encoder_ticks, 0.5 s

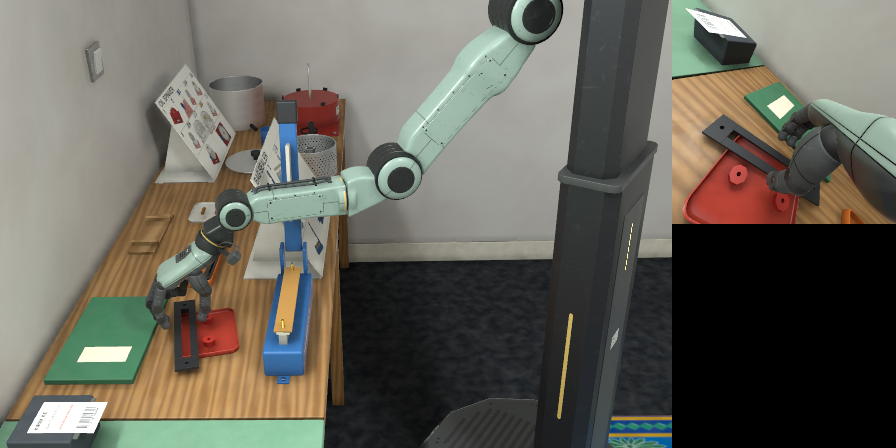R joints -49 36 54 -1 -51 1, 563 574 56, 2 3 -100, 67 74 3, 56, tips 20 19 149, 31 94 150, 9 94 150, -13 48 79. Torso joints 691. Base. Camera -492 1414 941, 54 -71 -46, -81 -59 -4
1488,2460,2662,2034,1469,2064,56,20,19,149,31,94,150,9,94,150,-13,48,79,691,0,0,2048

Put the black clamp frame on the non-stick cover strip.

1487,2468,2615,2037,1507,2059,60,20,17,149,31,96,150,9,96,150,-13,48,79,691,0,0,2048
